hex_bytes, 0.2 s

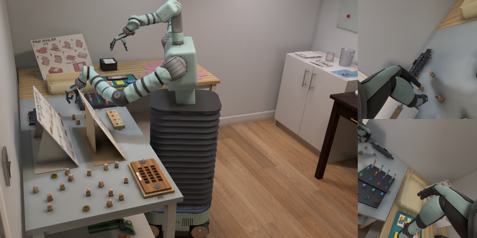R -357 667 2350, 0 100 0, -100 0 -4, 81, tips 13 -10 103, 18 89 104, 3 90 105. L -559 856 1898, 0 100 0, 99 0 14, 12, tips 12 -22 105, 13 -57 106, 5 -36 62. Base. Camera 970, 2 44 90, 100 -5 0

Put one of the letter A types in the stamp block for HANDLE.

8008008008008008000008008008008008008008008008007F17F992A7FD7F67DFD9F80080080080080080080180180E800800800
